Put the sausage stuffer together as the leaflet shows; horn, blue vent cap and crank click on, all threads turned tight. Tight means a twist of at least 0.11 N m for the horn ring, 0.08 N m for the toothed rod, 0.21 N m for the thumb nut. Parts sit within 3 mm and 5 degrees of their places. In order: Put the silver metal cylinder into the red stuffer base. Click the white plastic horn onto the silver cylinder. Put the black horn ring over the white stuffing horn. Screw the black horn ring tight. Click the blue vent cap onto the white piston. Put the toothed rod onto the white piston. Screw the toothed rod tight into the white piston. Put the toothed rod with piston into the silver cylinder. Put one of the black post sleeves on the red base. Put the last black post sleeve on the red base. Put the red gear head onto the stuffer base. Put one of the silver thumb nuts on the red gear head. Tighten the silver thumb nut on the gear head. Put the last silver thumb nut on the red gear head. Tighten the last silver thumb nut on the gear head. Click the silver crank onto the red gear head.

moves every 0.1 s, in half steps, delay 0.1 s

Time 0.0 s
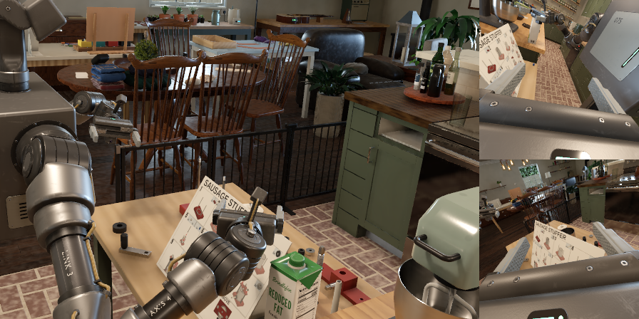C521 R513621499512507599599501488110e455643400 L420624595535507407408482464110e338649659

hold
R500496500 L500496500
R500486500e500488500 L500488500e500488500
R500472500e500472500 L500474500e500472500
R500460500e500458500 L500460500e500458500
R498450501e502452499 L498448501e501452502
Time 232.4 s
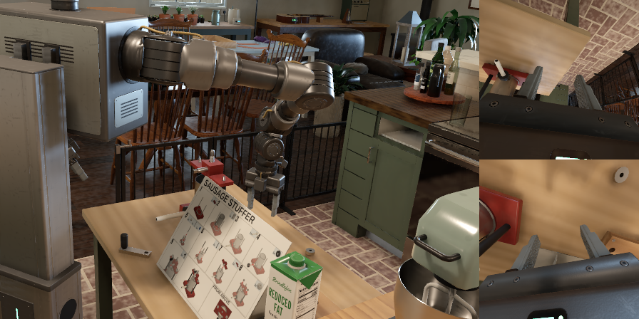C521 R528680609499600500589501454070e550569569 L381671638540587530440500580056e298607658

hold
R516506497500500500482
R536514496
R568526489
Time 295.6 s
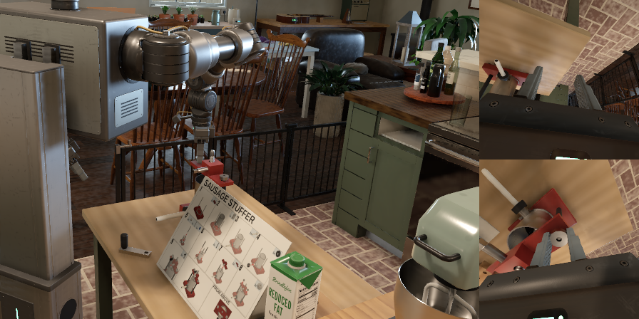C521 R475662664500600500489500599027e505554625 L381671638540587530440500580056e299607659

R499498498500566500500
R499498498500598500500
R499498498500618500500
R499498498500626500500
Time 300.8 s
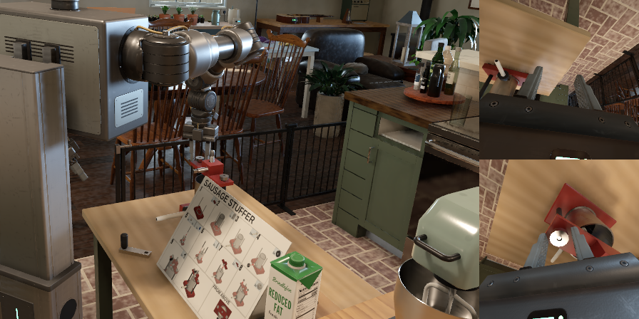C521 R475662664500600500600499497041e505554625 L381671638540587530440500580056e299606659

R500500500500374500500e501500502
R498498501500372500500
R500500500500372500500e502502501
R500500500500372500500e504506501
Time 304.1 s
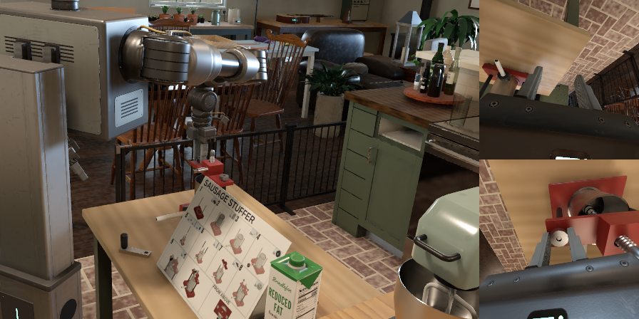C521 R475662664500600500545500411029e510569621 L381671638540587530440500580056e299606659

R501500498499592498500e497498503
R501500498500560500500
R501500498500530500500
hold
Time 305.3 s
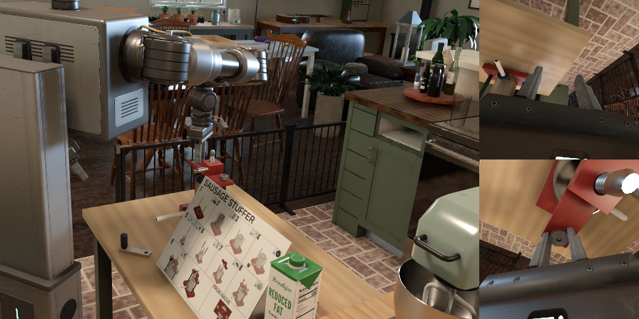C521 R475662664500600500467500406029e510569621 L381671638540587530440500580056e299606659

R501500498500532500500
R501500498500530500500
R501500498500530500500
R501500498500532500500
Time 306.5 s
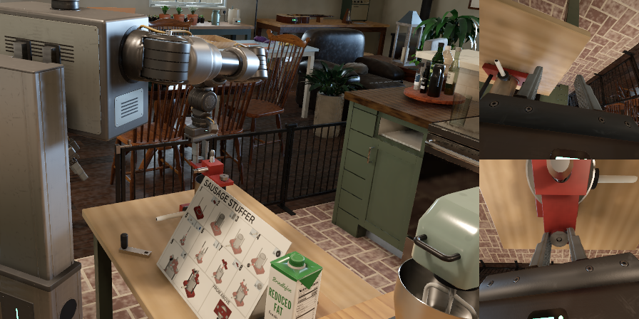C521 R475662664500600500428500431028e510568621 L381671638540587530440500580056e299606659

R499500498500518500500
R499500498500526500500
R499500498500530500500
R500500500500530500500
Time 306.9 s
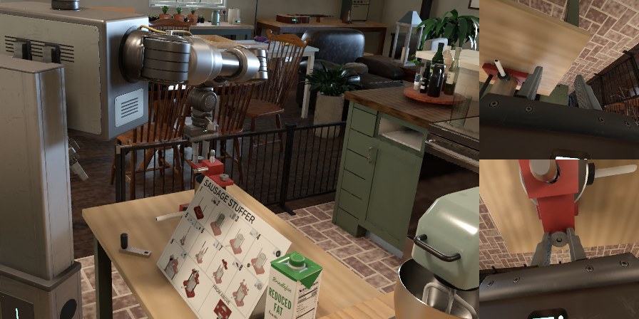C521 R475662664500600500418500443027e510569620 L381671638540587530440500580056e299606659

R500500500500530500500e495496506
R500500500500532500500e494488508
R500500500500498500500e500502500
hold
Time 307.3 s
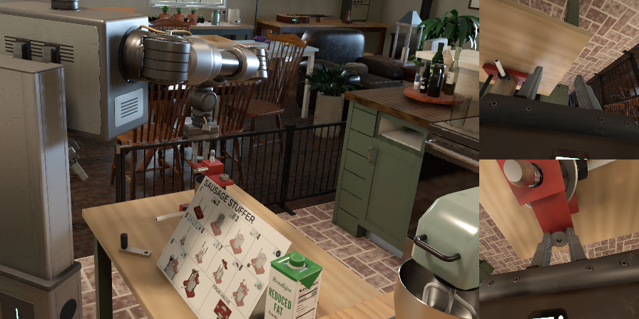C521 R475662664500600500411500455027e510569621 L381671638540587530440500580056e299606659

hold
hold
hold
R500500500500498500512 L500500500500500500490
hold
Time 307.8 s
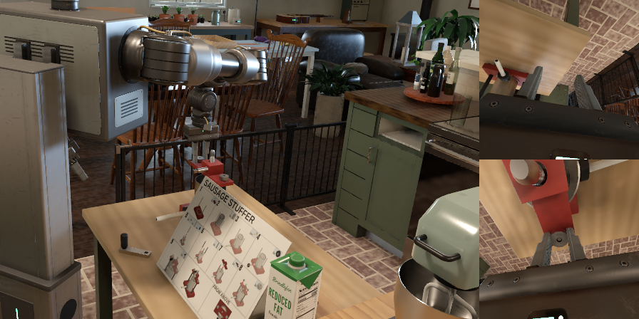C521 R475662664500600500413500450027e510570620 L381671638540587530440500580056e299607658

hold
R500500500500498500500
R500498500
R500484500e502482501 L507504494500504500500
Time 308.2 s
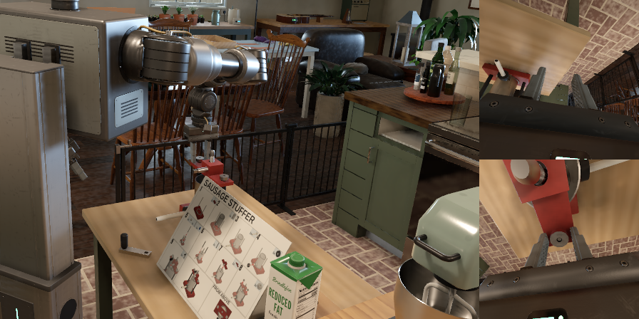C521 R475662664500600500413500450039e510570620 L381671638540587530440500580046e299607658

R499464498e504460505 L513512486500512500500
R503436497502496499500e515434500 L521524473499522502500e545474541
R508416491504488501500e525414493 L526534461499530504500e549478540
R519406480513472501500e550412471 L530540454497536505500e545490527
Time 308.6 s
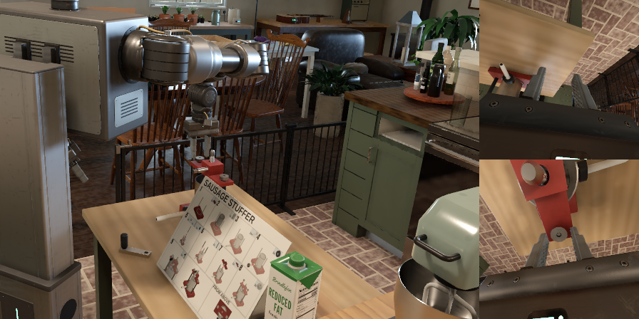C521 R476654663500600501414501448039e513559620 L384674635542587526447500585046e305603664

R531406462519456501500e574420445 L533542447499538502500e537508512
R548426444525442499500 L534542446498540501500e529520498
R559456431528436496500 L536542444498540501500e521530488
R565482423529434494500e605502387 L535542448498540501500e515536479
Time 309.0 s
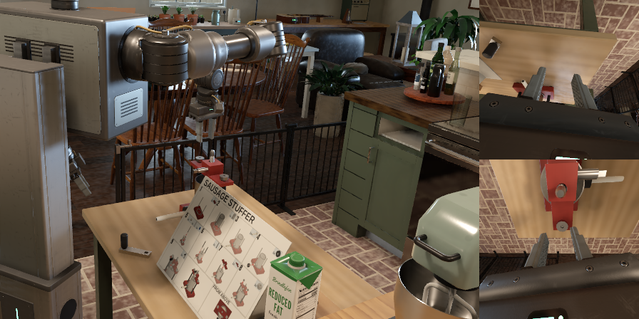C521 R482638656499599514434510426039e528547607 L390682625546587515470500595046e311607664

R567494420530434489500e601520373 L536542450499538498500e519536480
R567498422532436487500e593526361 L542544459499538498500e540528493
R565500423532436482500 L554548470501536496500e564520505
R557498431532440480500 L564544498501526498500e573508514
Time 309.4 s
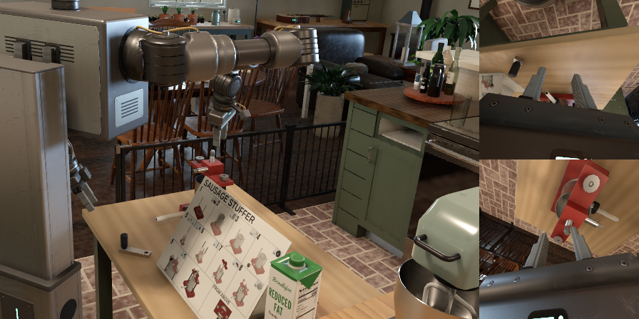C521 R495636641496594533472531409039e547551581 L398691616549587502495500600046e318613662

R548498444527446480500 L567536522e571500517
R533498461522458483500 L557524533498504501500e556496515
R521498477517470487500 L540516530e541496511
R509498489510484493500 L520508517e521498507
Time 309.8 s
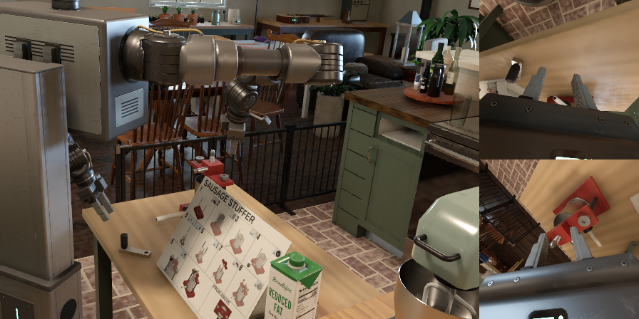C521 R503636631493588547506548412039e554555559 L410697620550587498504500600046e330613665

L507504509e509498504
hold
hold
hold
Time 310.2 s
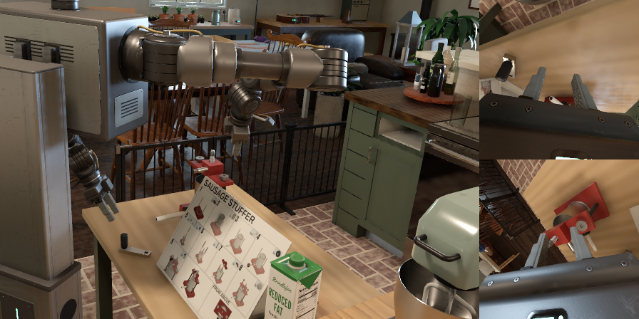C521 R504636630493586550512550414039e554556556 L411698621550587498504500600046e331613665

hold
hold
B500500492
B500500475
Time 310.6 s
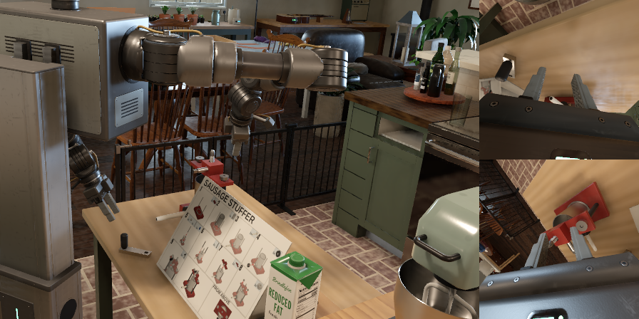C521 R504636629493586550511550414039e554556556 L412698621550587497505500600046e331613665

R501500498 B500500456
L503498497 B500500443
R505500494500500500500 B500500442
B500500449
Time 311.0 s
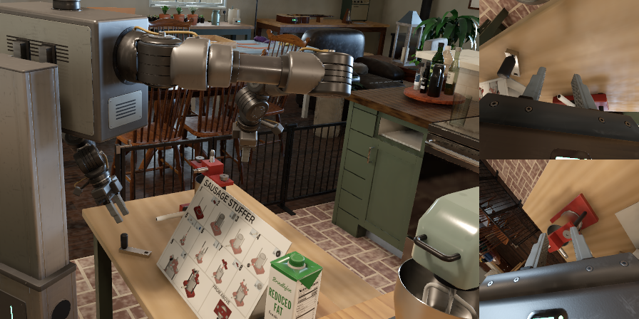C521 R515636612501587550498550414039e553556532 L422698618549587490519500598046e349613673

B500500466
hold
R493500506
R497500505
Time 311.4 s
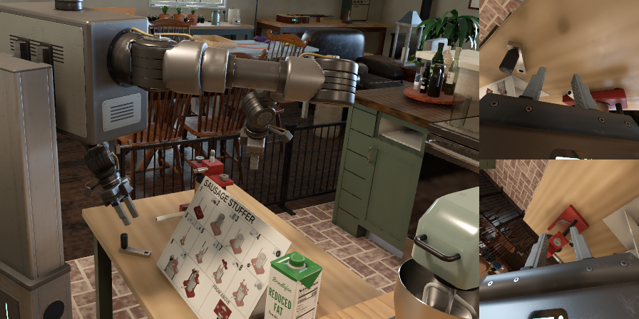C521 R518636604504586550493550414039e552556522 L426698616548587487525500597046e357613676

hold
hold
L499500498
hold
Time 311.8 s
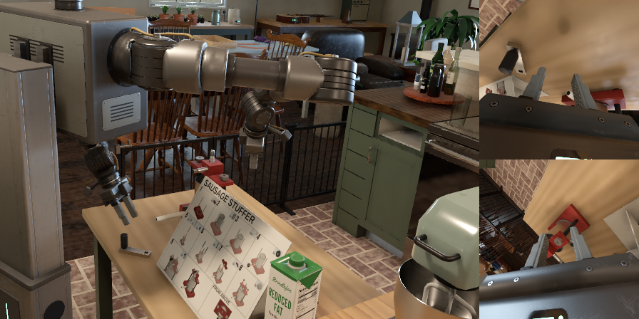C521 R519636605504587550493550414039e552556523 L426698616548587487525500597046e356613676

hold
hold
hold
hold
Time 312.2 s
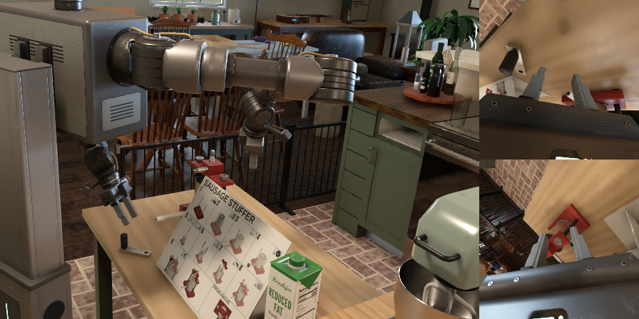C521 R518636605504587550493550414039e552556523 L426698616548587487525500597046e356613676

L505482490
L510466476
L524458447
L535466419e568524470
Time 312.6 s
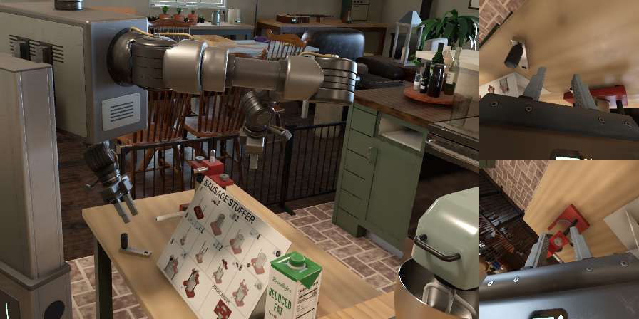C521 R518636605504587550493550414039e552556523 L427693612548587487525500597046e359613675

L545484395e583542447
L546506393e579550434
L541538411e561550428
L533562441e541542438
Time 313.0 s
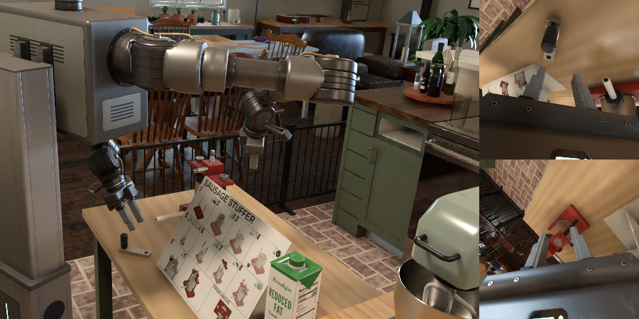C521 R519636605504587550493550414039e552556523 L436693593548587487525500597046e374621664

L525564470e525530455
L519548486e516518470
L512524497
hold
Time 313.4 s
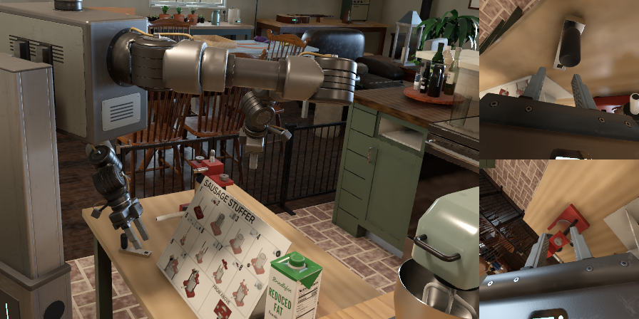C521 R518636605504587550493550414039e552556523 L440703588548587487525500597046e378626657

hold
hold
hold
L508514500
L516528497501500498500
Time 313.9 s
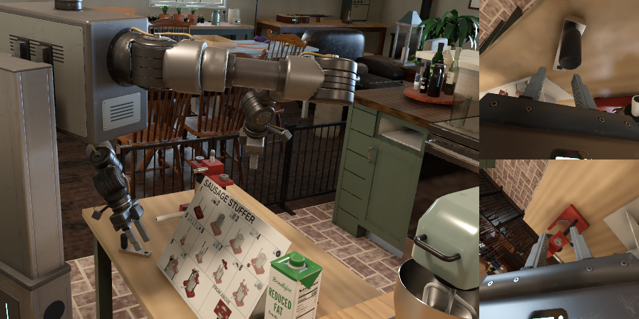C521 R518636605504587550493550414039e552556523 L440703588548587487525500597046e378626657

L519536494
L517532493
L510522497
hold
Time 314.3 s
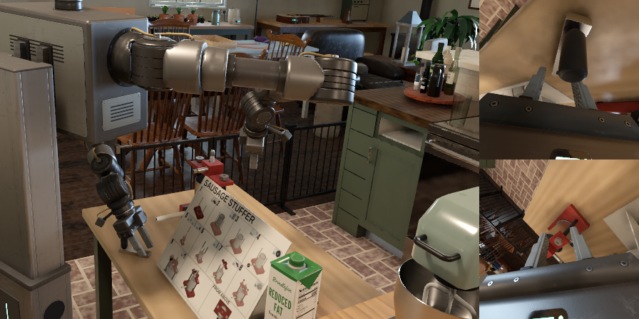C521 R519636605504587550493550414039e552556523 L444710587549586488525499597046e379628653

hold
hold
R500500500500500500540 L500500500500500500460
R500500500500500500540 L502500499500500500460
